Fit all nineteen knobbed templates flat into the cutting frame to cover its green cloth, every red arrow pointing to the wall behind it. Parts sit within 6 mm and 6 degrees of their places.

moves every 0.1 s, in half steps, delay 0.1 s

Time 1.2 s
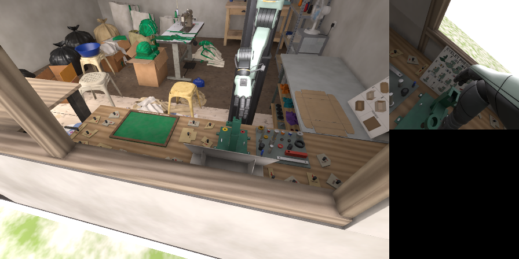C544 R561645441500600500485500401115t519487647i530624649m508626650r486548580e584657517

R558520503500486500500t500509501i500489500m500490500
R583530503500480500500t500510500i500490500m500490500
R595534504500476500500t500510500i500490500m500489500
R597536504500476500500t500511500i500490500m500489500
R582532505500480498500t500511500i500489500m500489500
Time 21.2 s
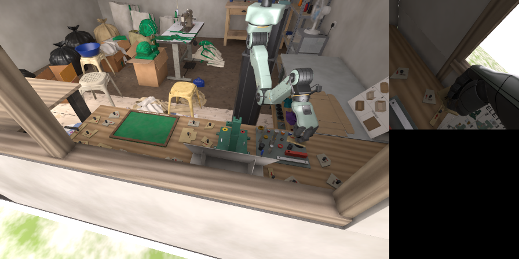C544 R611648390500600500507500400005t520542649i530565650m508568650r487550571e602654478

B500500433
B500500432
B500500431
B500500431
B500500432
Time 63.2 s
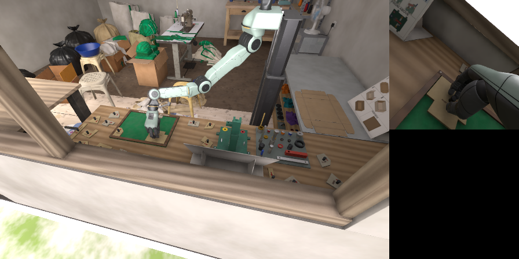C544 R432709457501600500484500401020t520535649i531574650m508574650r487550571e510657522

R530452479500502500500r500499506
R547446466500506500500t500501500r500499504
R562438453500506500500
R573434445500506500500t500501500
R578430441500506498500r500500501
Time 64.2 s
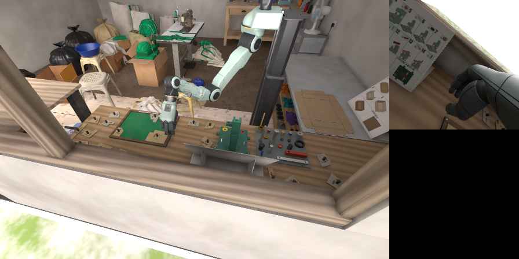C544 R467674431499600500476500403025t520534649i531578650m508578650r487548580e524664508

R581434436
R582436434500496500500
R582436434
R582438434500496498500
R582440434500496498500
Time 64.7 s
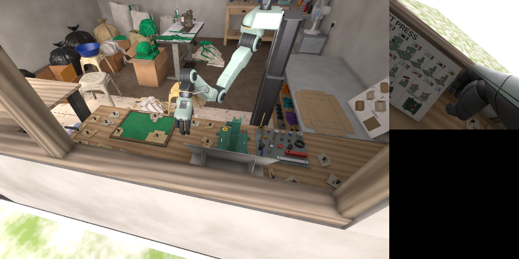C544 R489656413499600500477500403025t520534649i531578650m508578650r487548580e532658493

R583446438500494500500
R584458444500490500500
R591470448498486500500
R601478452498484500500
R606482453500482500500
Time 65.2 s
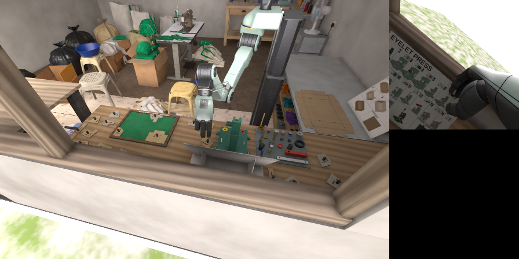C544 R514644396500600500487500401025t520534649i531578650m508578650r487548580e541649480

R610482454500482500500
R612486454500482500500
R614492456500482498500
R615494461498482498500
R616496465498482500500
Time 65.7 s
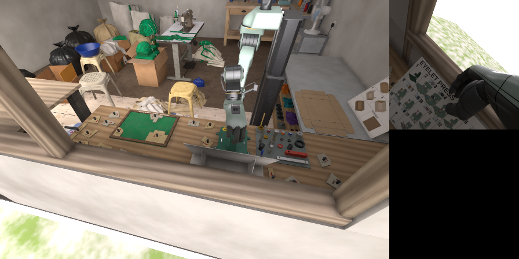C544 R545641384500600501504501400025t520534649i531578650m508578650r487548580e556645470

R616502467500484500500
R616506469500484500500
R617508471498484500500
R617510473498486498500
R608514476498488498500
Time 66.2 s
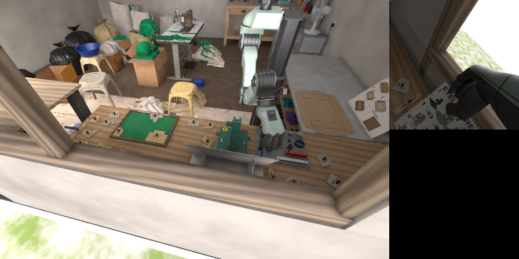C544 R578642375499600500520500402025t520534649i531578650m508578650r487548580e574644465

R595520481498490500500
R580534486500498500500
R565552492500506500500
R560572495498512500500
R560588495498520500500
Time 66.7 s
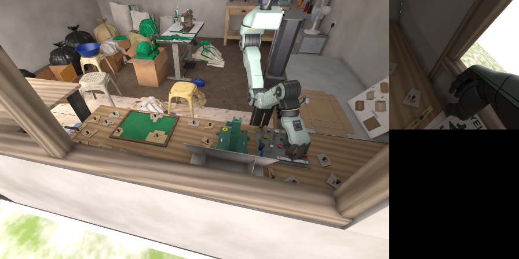C544 R601652370499600500521501402025t520534649i531578650m508578650r487548580e588646465

R562600495498524500500
R562604497498526500500
R558606497500528500500
R555608498500528500500
R551600499498528500500
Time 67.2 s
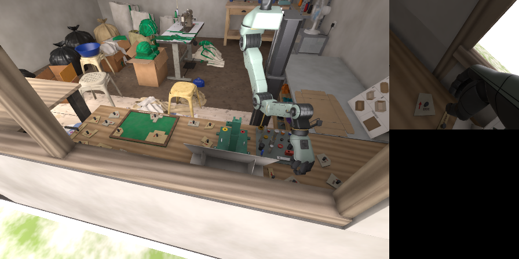C544 R618680369500600501497501400025t520534649i531578650m508578650r487548580e600659474

R543588500498524500500
R533568498498520502500
R524550500498514502500
R514530501498508500500
hold
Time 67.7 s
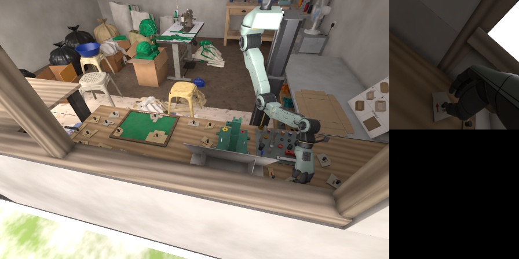C544 R627700369500600500479500402025t520534649i531578650m508578650r487548580e608664480

hold
hold
hold
R494514501t500501500i500499500m500499500
R489532502t500505499i499498499m500498499r500500499
R491542502t500501500i500498500m500499500r500500501
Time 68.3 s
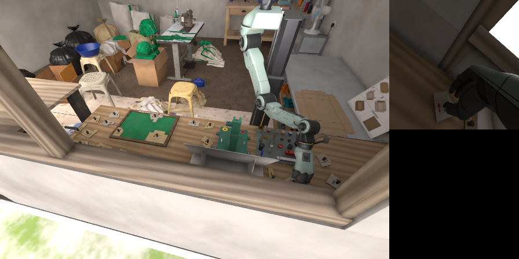C544 R627702369500600500478500402025t520534649i531578650m508578650r487548580e608665480

R496544501t500501500i500499500m500499500r500501500
R500536500t500504499i500498500m500498499r500500498
R500524500t500499500i499500500m501500500r500500499
R500512502t500503500i500498500m500499500
Rt500498501i500500501m500500501r500500501
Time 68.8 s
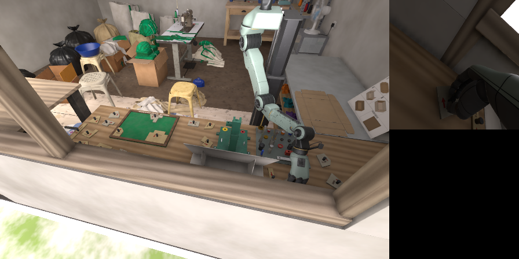C544 R626712369500600500478500402018t520538648i530576650m508576649r487548578e607667482

Rt500501500i500499500m500499500
R500502500i500499500m500499500r500500501
Rt500504500i500495500m500496500
Rm500495500
Ri500494500m500495500
Rt499499500i500494500m500495500
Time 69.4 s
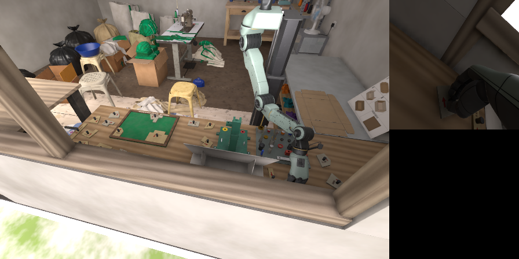C544 R626712369500600500478500402013t520540649i531572650m508572650r487548580e607668482

Ri500494500m500495500
Ri500498499m500495500
Rt500499500i500500499m500495500
Rt500503499i500497499m500500499
Rt501507498i499494499m500499498r500500497
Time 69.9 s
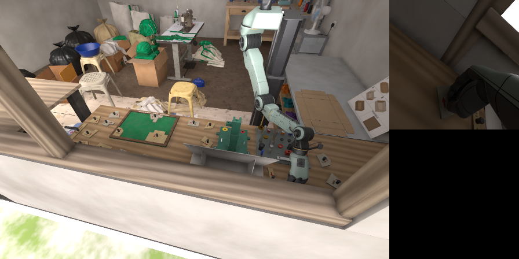C544 R626712369500600499478499402008t519539649i531567650m508566650r487548580e607668482

Rt501508498r500500496
Ri499496499m500498499
Rr500500497
Rr500500497
Rt500506499r500500497
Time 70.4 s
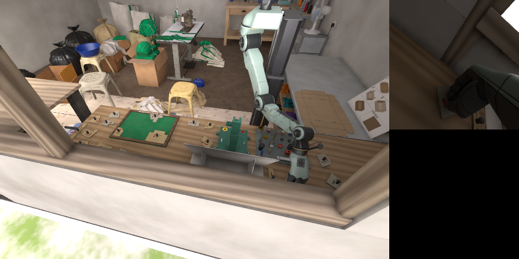C544 R626712369500600499478499402006t520540648i531565650m508566649r487548575e607668482

R500498500r500501497
R498482500
R496458499500498500500r500501497
R490426498500490500500
R484404499502484500500
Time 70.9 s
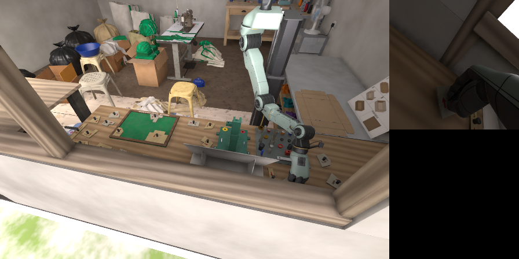C544 R626708369500600500479499402006t519541649i531565650m508566649r487550571e607667482

R476390498502482500500
R472382497500480500500
R472378499500480500500
R469378500502482500500
R467378502502484498500
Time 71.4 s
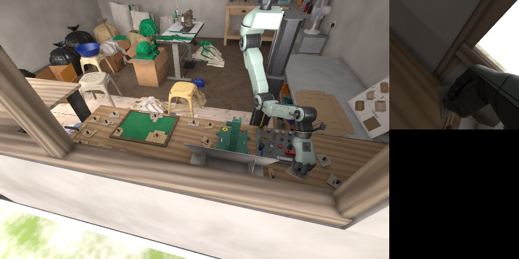C544 R619679369499600499496499400006t519541649i531565650m508566649r487550570e602660475

R465380502502486498500
R465386504500486500500
R467394504500488500500
R466416506
R462438507
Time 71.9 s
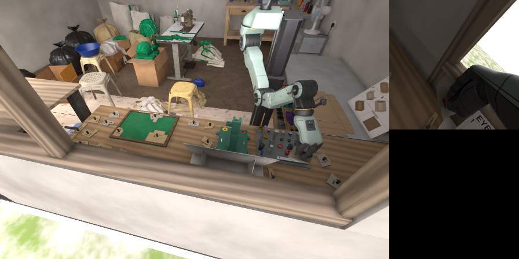C544 R610647369500600499509499400006t519541649i531565650m508566649r487550569e596645465

R446464508502506500500
R427482511502512500500
R406492515500514500500
R388492520500516500500
R380494522500520500500
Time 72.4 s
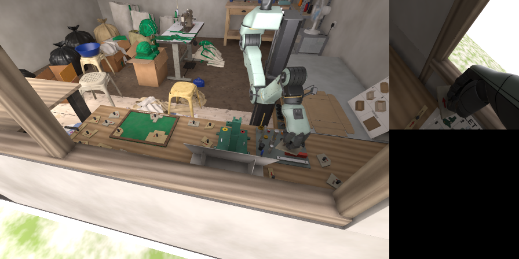C544 R593637372500600500502500400006t519541649i531565650m508566649r487550569e587641463

R380494522500520500500t502506498r500501500
R381496525500518500500
R381496527502520500500
R381498529502520500500
R382498531500520502500
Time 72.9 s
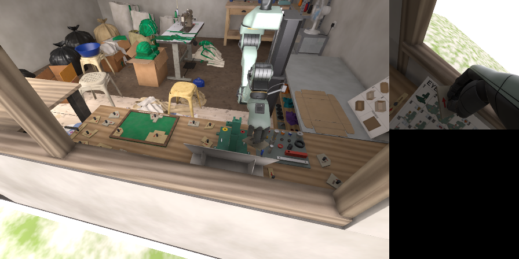C544 R559636379500600500484500401006t520541648i531565650m508566649r487551569e570643466

R384500535500520502500
R385502538502518500500
R385504539502518500500
R384504541500520502500
R386504544500520502500
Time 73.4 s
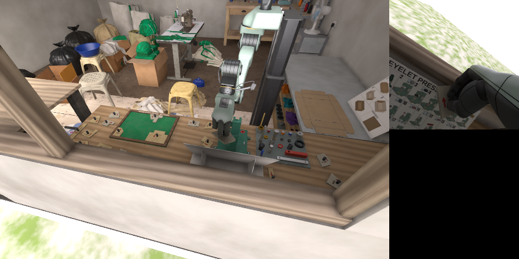C544 R526637388500600500466500406006t520541648i531565650m508566649r487551569e553644471

R388504544500520500500
R396506546500518500500
R407512550500516502500
R424522557500516502500
R437534566500514500500
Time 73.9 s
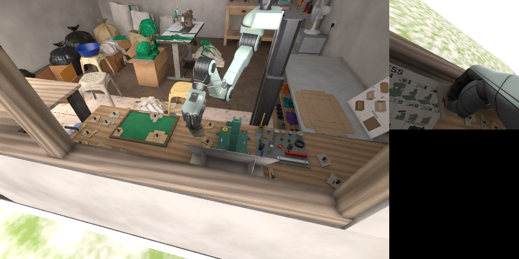C544 R496639401500600500450500414006t520541648i531565650m508566649r487551569e538645479

R437546566502514500500
R427554564502514500500
R419558562500514500500
R415560561500514502500
R415562561502514502500
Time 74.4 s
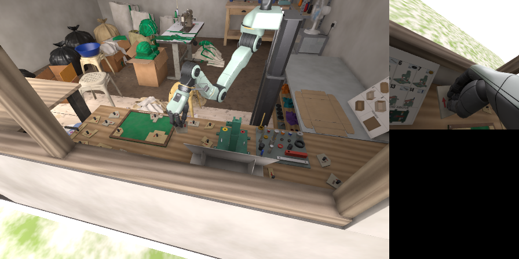C544 R477652419500600500438500421006t520541648i531565650m508566649r487551569e531655492

R415562561500514500500
R414562559500514500500
R412562559500512502500
R412562557500512502500
R412562555500510502500
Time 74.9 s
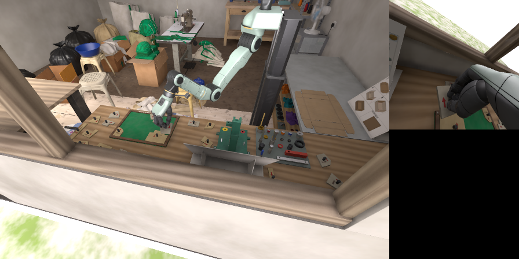C544 R452669435500600500429500430006t520541648i531565650m508566649r487551569e524662505

R411562552500510502500
R411564551500508502500
R410564548500508502500
R410564548500508502500
R416560545500506502500
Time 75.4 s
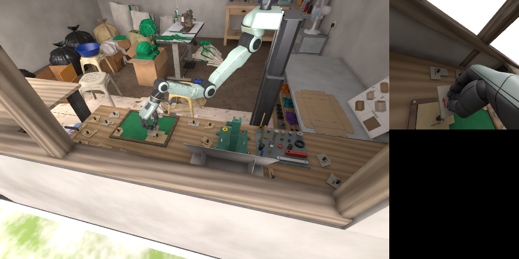C544 R427687450501600500423501436006t520541648i531565650m508566649r487551569e516660514

R424554539499504504500
R439550531499504504500
R455544522
R471538513500502502500
R485532503
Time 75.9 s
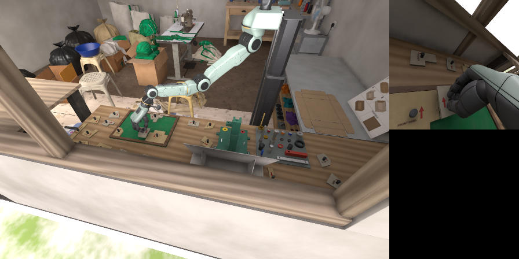C544 R408703460501600501420501439006t520541648i531565650m508566649r487551569e507650519

R496518499
Rt500506499
R500498500
R500500500500500502500
hold
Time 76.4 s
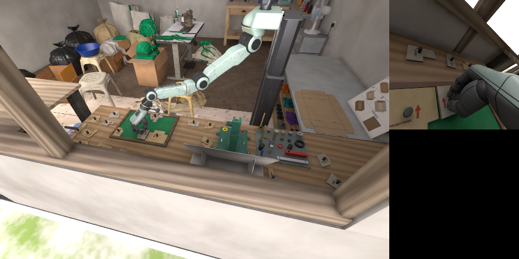C544 R406708461500600500420500440006t519541649i531565650m508566649r487551569e506648519

hold
R500500500498502500500
R498504502496504497500
R498508502
R500510502498500500500
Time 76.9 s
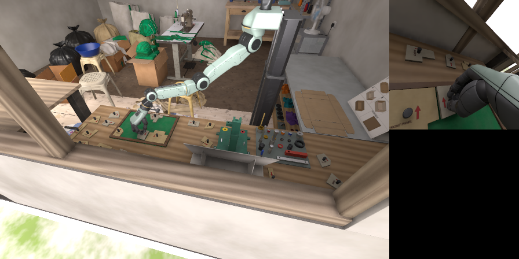C544 R406708461500600499419500441006t519541649i531565650m508566649r487551569e506649519

R500508498
R503506496
hold
R504502499
R502502498
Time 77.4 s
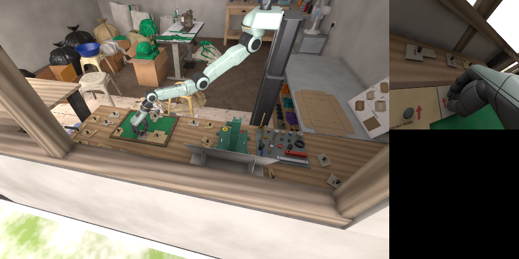C544 R406710461501600498419499441006t519541649i531565650m508566649r487551569e506649519

hold
hold
R500502500t501505499m500499500
Rt500502500i500499500
Rt500499500i500501500m500501500
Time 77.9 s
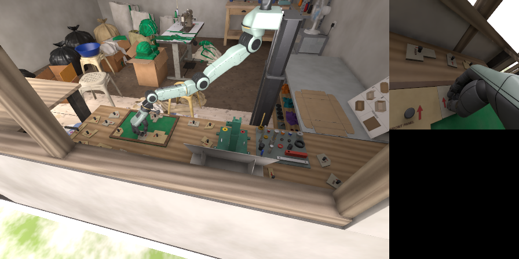C544 R407711460501600498419499441006t519541649i531565650m508566650r487551569e506649519

hold
Rt500499500i500501500
Rt500499500i500501500m500501500
Rt500497500i500503500m500503500
R500500500t500495500i500505500m500504500
Rt500495500
Rt500496500i500502500
R500498500
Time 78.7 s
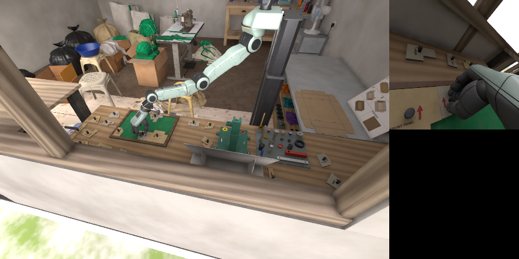C544 R407711460501600498419499441016t519536649i531570650m508571650r487551569e506649519

R500482500502500500500t500496500i500506500m500505500r500499504
R502462498504500501500t500497500i500508500m500506500r500499506
R513452496t500499500i500506500r500499507
R529456495502496500500t501502500r500499506
R550472493500494500500m500501500
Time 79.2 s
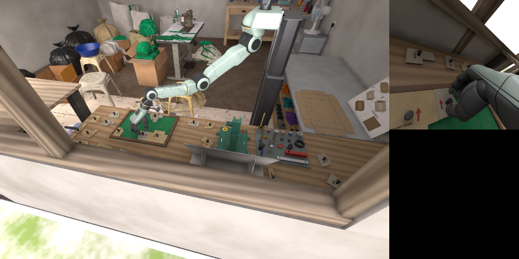C544 R408704460500600500419500441027t519532649i531578650m508577650r487549575e507650519

R565486490500492500500
R578496486500490498500t500501500
R590498484500486498500r500500501
R605502483500484498500
R613502483500484498500
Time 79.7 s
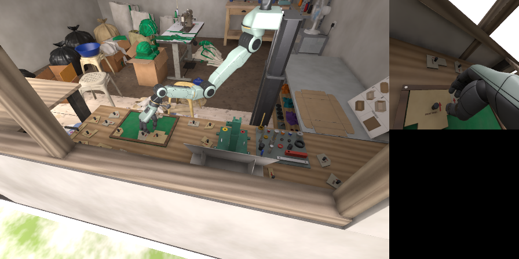C544 R426699457499600500424499434025t520534649i531578650m508578650r487549579e519667520

R620502480500482498500
R622504478500480498500
R624504478503478496500
R624502480503478496500
R624502480500478498500
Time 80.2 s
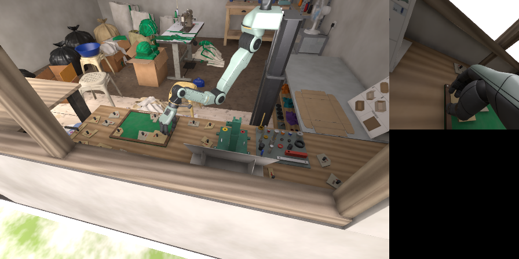C544 R459700452499600500437499422025t520534649i531578650m508578650r487549580e538683522

R624504478500476498500
R622502478501476496500
R622502480501474496500
R622502480501474496500
R609502482500476498500
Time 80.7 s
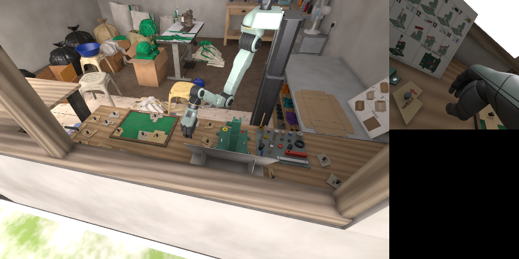C544 R493700447499600500455499411025t520534649i531578650m508578650r487549580e554692525

R592502485500478498500
R569502489500482498500
R547502490500488498500
R525502495
R509500498500498498500
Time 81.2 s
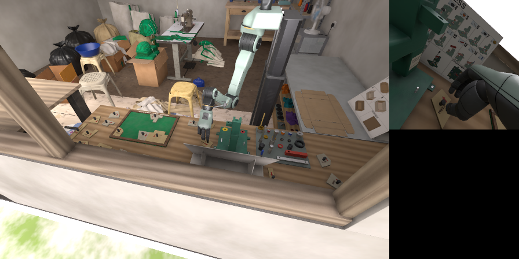C544 R515701443499600500472499404025t520534649i531578650m508578650r487549580e563695527

hold
hold
R500516502t500501500i500498500m500499500
R500532502t500502500
R500542502t500506499i499496499m500497499r500500498
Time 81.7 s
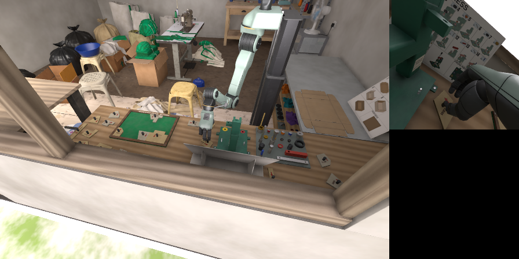C544 R517702443500600500473500404024t520534649i531578650m508578650r487549580e564695527

R500544502t499500500i500499499m500499500r500499500
R500536502t500503499i500498499m500498499r500500499
R500526500t500499500i500501500m500500501r500500501
R500512500
R500504500
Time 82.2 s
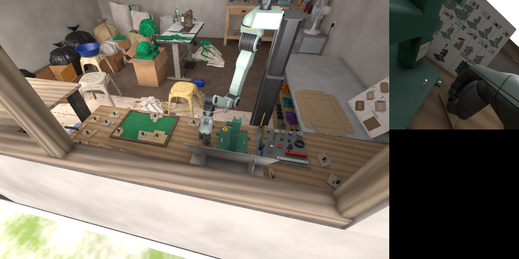C544 R516712443500600500473500404018t520538648i531575649m508576649r487548579e567697531

Rt500499501
Rm500498500
Rt500503501i500497501m500494500
Rt500504500
Rt500505500i500495500m500494500
Rt500506500i500493500m500494500
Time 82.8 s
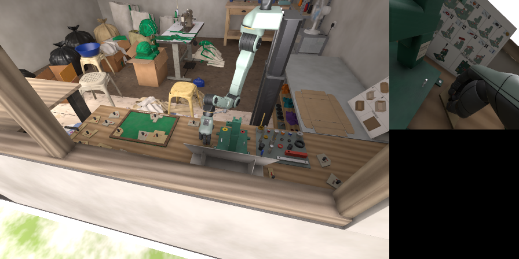C544 R516712443500600500473500404014t520539649i531573650m508571650r487548580e567697532

Rt500505500i500494500m500494500
Rt500501499i500494499m500499499
Rt500505498i500498498m500498498
Rt500509497i499497498m499496497r500500497
Rm499496499r500500496
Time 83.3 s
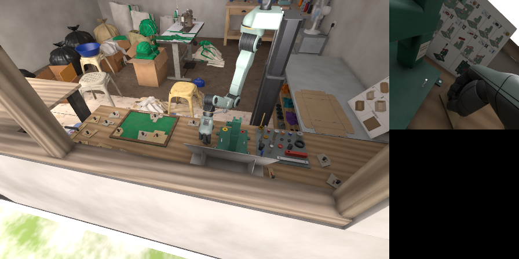C544 R516712443500600500472500404007t520541649i531567650m508567650r487548580e567697532

hold
Rt501507498m500497499r500500497
Ri499496499r500500497
hold
Rr500500497
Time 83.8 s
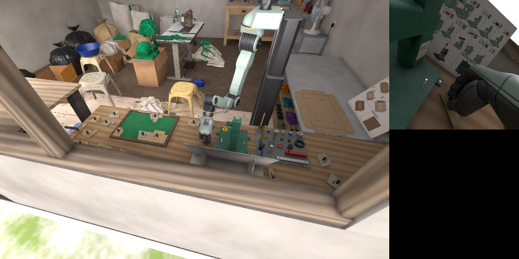C544 R516712443500600500473500404005t520543649i531568650m508566650r487549574e567697532

R500498500
R500482500r500501497
R500460500t500506499
R498446502t500505499i499497499m500498499r500502499
R493444505500504500500r500501501
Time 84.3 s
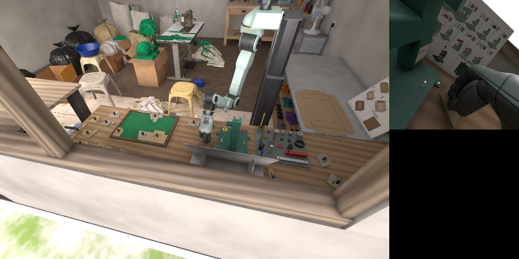C544 R516708443500600500472500404005t520543649i531568650m508566650r487549570e566697530

R475456516500512498500
R454470530500520498500t500506498
R432484546500530500500
R416494558500540500500
R406498566502544500500
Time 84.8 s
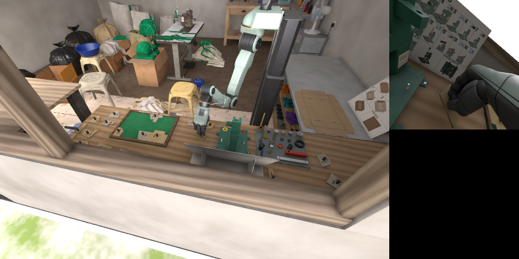C544 R507698450500600499458500409005t519543649i531568650m508566650r487550571e560695528

R402498567502546500500t500507498i499496499
R402500565502546500500r500500499
R402502567502544502500
R402500567502544502500m500497499r500500498
R402500567500544502500
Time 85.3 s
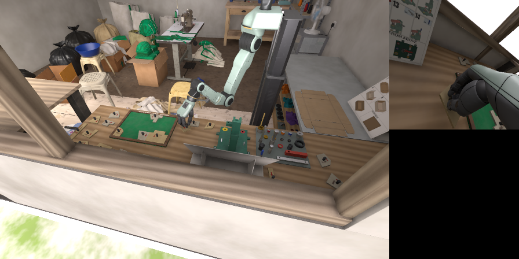C544 R480698468501600500424501435005t519543649i531568650m508566650r487550570e553693532

R400500567502542502500
R400500567502542502500
R402500567502542502500
R406500566502538502500
R416506558502534502500
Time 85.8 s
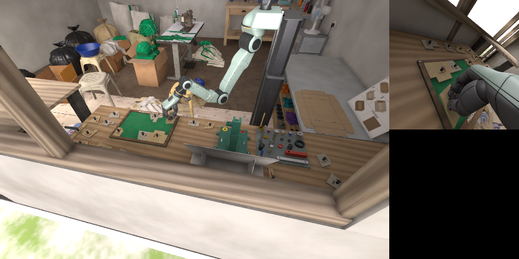C544 R453698487501600500404501471005t519543649i531568650m508566650r487550569e542689533

R428514548502528502500
R451526532502520502500
R472536519500512502500
R490540508
R498534502
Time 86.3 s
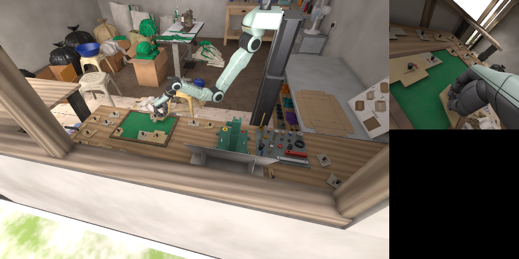C544 R436703498501600500400501493005t519543649i531568650m508566650r487550569e535685535

R500520498
hold
hold
hold
R500502502
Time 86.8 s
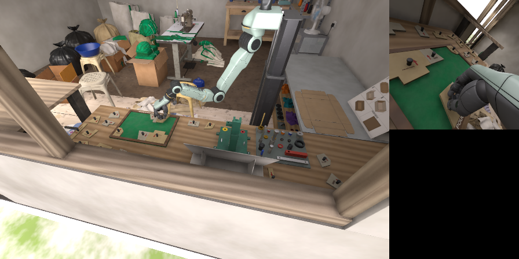C544 R436708498500600500400500493005t519543649i531568650m508566650r487550569e537687535

R500504502500502502500
R500508502
R502512500
R500510502
R498504502
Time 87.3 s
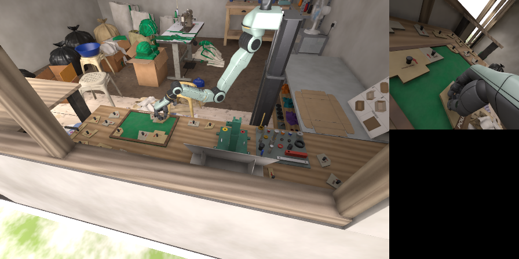C544 R436710498500600499400500494005t519543649i531568650m508566650r487550569e538687536

R497500504
R497500504
hold
R500502502
hold
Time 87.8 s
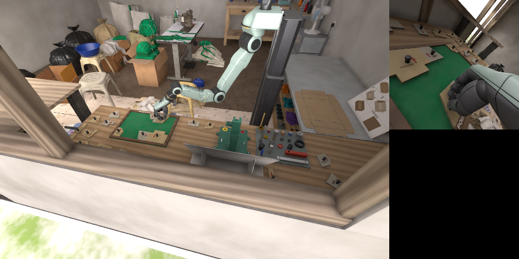C544 R435711499500600499400500494005t519543649i531568650m508566650r487550569e538687536

hold
Rt500505499m500498499
Rt500502500i500499500m500499500
Rt500499500i500501500m500501500
hold
Rt500499500i500501500m500501500
Rt500499500i500501500m500501500
Rt500496500i500503500m500504500
Rt500495500i499504500m500505500
Rt500495500
